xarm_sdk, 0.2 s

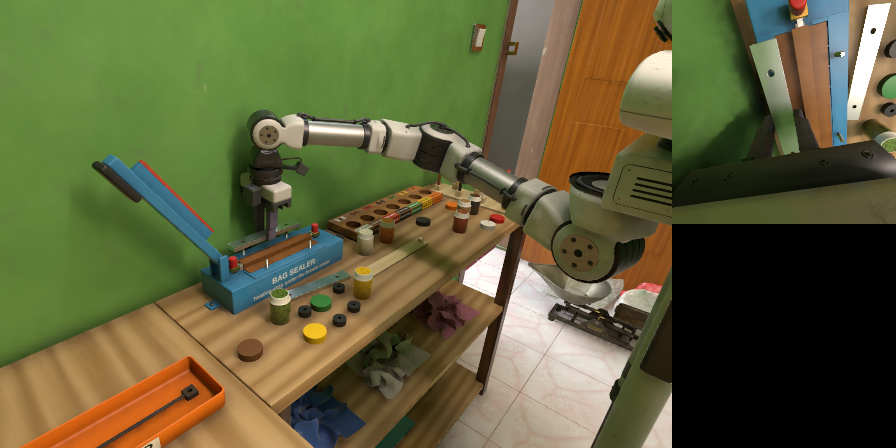R 805 245 96, 8 -1 -100, -100 -2 -8, 27. Base. Camera 149 743 495, 61 -67 -42, -73 -68 4
arm.set_servo_cartesian([805.3, 245.4, 95.8, -175.5, -0.8, -89.1])
arm.set_gripper_position(212)
base.move(0.0, 0.0, 0.0)

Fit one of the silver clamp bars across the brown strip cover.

arm.set_servo_cartesian([805.3, 245.4, 91.8, -175.5, -0.8, -89.1])
arm.set_gripper_position(137)
